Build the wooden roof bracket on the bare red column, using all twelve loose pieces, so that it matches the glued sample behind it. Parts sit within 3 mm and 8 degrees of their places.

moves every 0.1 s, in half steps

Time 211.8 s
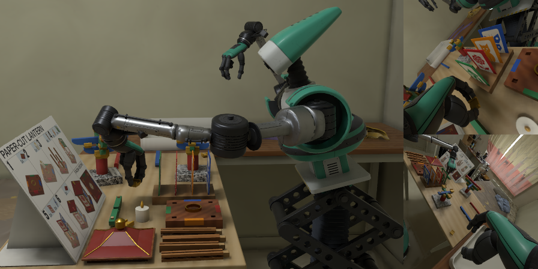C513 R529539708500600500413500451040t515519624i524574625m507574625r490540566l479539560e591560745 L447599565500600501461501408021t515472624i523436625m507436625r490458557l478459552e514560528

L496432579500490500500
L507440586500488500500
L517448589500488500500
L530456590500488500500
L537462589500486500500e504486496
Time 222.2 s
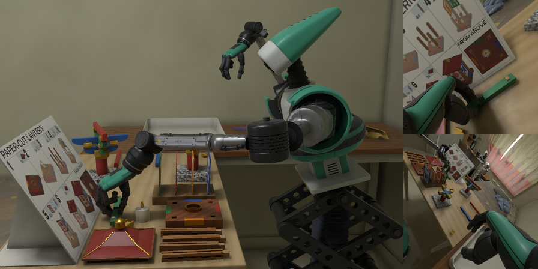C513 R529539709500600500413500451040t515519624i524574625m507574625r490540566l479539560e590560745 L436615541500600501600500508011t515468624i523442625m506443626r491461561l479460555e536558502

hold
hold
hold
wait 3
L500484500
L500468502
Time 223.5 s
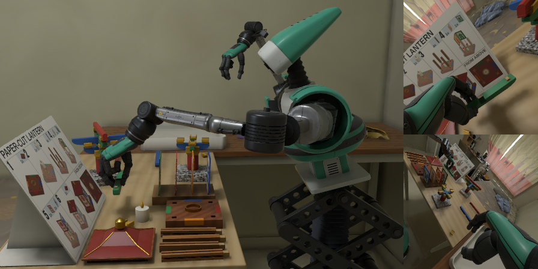C513 R529539708500600500413500451040t515519624i524574625m507574625r490540566l479539560e590560745 L437595551499600501600500507011t515468624i523442626m506443626r491462559l479460555e534553504

L523432580500502500500
L529442586500504500500
L533448590
L537454589500502498500e474474530
L541458589500504498500e477468532
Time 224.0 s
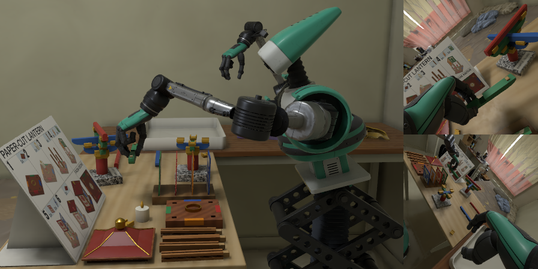C513 R529539708500600500413500451040t515519624i524574625m507574625r490540566l479539560e590560745 L446581574500600501600500505011t515468624i523442626m506443626r491462559l479460555e528546510

L547464588
L552468590500504500500
L555472588
L557474586500502500500
L561478585500502500500e479470542
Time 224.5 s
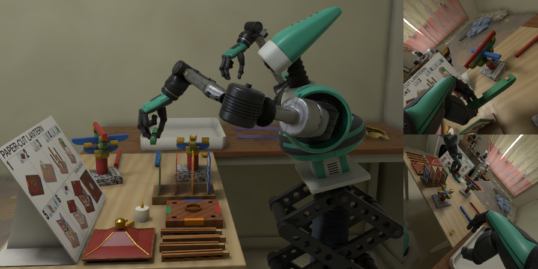C513 R529539709500600500413500451040t515519624i524574625m507574625r490540566l479539560e590560745 L458574595499600501600501502011t515468624i523442626m506443626r491462559l479460555e522540519

L565482583500504500500
L569486581
L571488580500502498500
L575496576500504498500
L574502572e486476553
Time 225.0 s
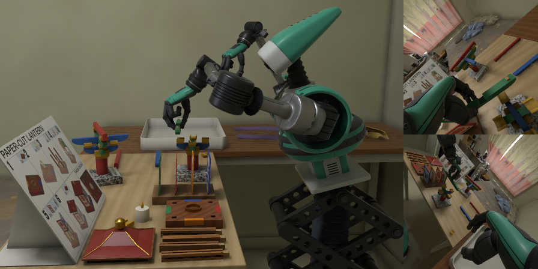C513 R529539709500600500413500451040t515519624i524574625m507574625r490540566l479539560e590560745 L478571619500600501600500499011t515468624i523442626m506443626r491462559l479460555e516534532

L567512561
L556518546
L532524525
L513524509500502500500
L502516502
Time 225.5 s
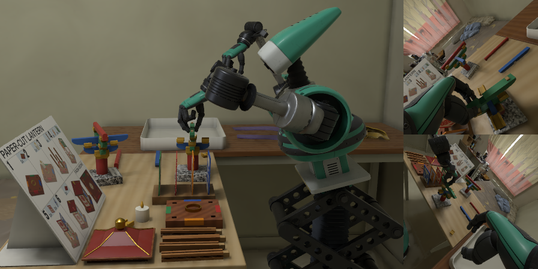C513 R529539709500600500413500451040t515519624i524574625m507574625r490540566l479539560e590560745 L488576628500600500600500498011t515468624i523442626m506443626r491462559l479460555e514532541

L500506500
hold
hold
hold
L500502500
L502506500502504502500
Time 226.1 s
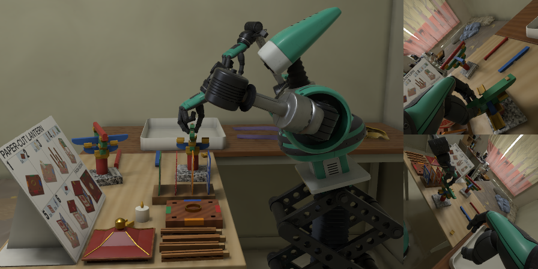C513 R529539709500600500413500451040t515519624i524574625m507574625r490540566l479539560e590560745 L488577628500600501600500498011t515468624i523442626m506443626r491462559l479460555e513533540

L502508500504506504500
L502510500504504504500
L502510500502502502500
L500510500
L500512500
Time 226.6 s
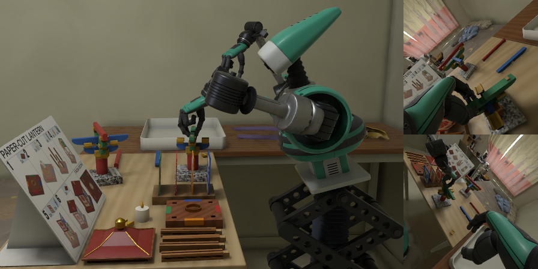C513 R529539709500600500413500451040t515519624i524574625m507574625r490540566l479539560e590560745 L488580628498600503600503495011t515468624i523442626m506443626r491462559l479460555e513534539

L500512500
L500508500
hold
L502500500
hold
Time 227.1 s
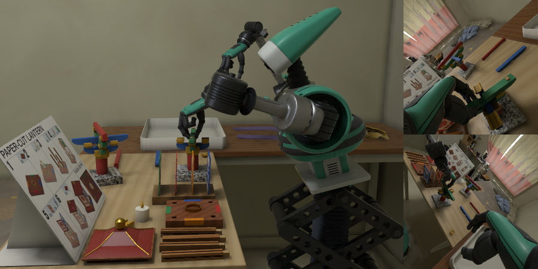C513 R529539709500600500413500451040t515519624i524574625m507574625r490540566l479539560e590560745 L488581628498600503600502495011t515468624i523442626m506443626r491462559l479460555e513535539

hold
hold
R494490499t500502500i500499500 Lt501490497i499505498m500505498
R484486495500502500500t501506499i500497500m500498500r500500499l500501499 L500498500t500499500i500501500m500501500
R461500491500504500500t500502500i500498500m500499501r500500501l500501500 Lt500501500i500499500m500499500
R441520487500506500500t500504500i500498500m500499500r499500500 L500500500t500501500i500498500m500498500
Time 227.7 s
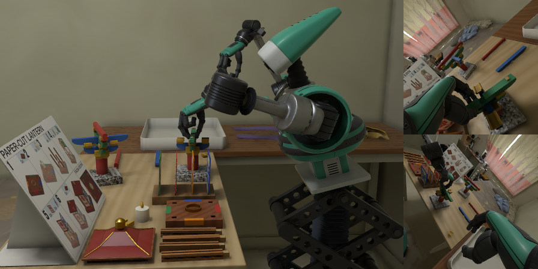C513 R526538708500600500412500452036t515522624i524573625m507573625r490540565l479539559e587558745 L488581628498600503600502495013t515469624i524441626m506442626r491462559l479460555e513535539

R426540484500508500500t500499500i500501500m500499500r500500501 Lt500501500i500498500m500498500
R420552483500510500500t500499500i500501500 Lt500502500i500497500m500497500
R418560483500512502500 Lt500508500i500491500m500490500r500500502l500500502
R418562483500512502500 L500498498t500507500r500499503l500501502
R420564481500512502500i500499500 L500484498t500504500l500501503
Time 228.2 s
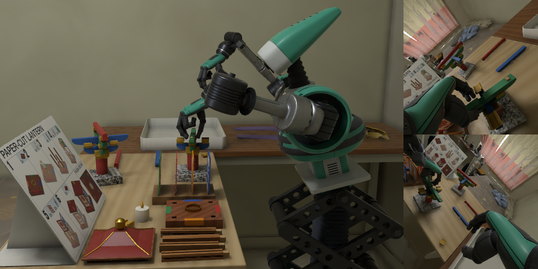C513 R504552703501600500408500461036t515522624i524573625m507572625r490540566l479540560e583556745 L488581628498600503600503495028t515476625i523433626m506433626r491462561l479460556e513535539

R420566481500514502500 L502468498t500499500r499498504
R422568482500514502500 L505452488500502500500t500499500m500500499l500500502
R422568484500514502500 L512440471500506500500r499499503l500500502e521476466
R424568482500514502500 L519436444500508500500
R424570482500516502500 L526438424500508500500r500499501
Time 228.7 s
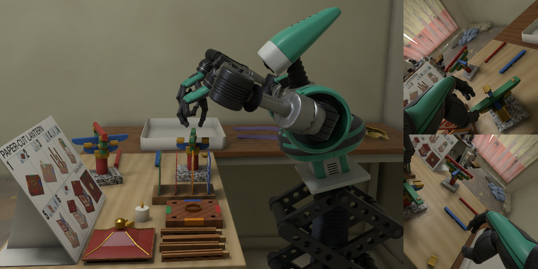C513 R484570698501600499404501472036t515521624i524572625m507572625r490540566l479540560e574554745 L490569622497600503600503492030t515476624i523431626m506431625r490460565l479461559e517531532

R424570482502516504500 L531446411500510498500
R426572482502514504500e449494494 L533450409498512498500
R428574484500512502500e449494490 L532454407498514498500
R429574486500512502500 L532456407498514498500
R431576486500512502500 L534460405498514498500
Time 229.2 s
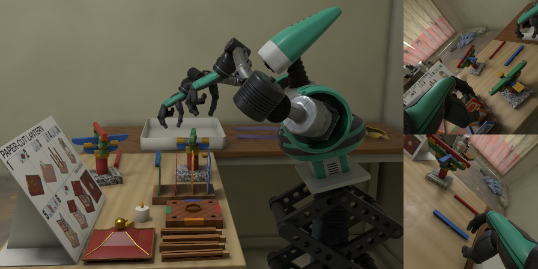C513 R464589693501600500401501484036t515521624i524572625m507572625r490540566l479540560e560553742 L499556598498600503598503481030t515476624i523431626m506431625r490460566l479461560e533534510

R435576485500512502500 L532460405498514498500
R447570488500510502500 L534460403500516498500
R461560491 L534462403500516498500
R477544494500504502500 L534464403498516498500
R490532497 L534464403498514498500
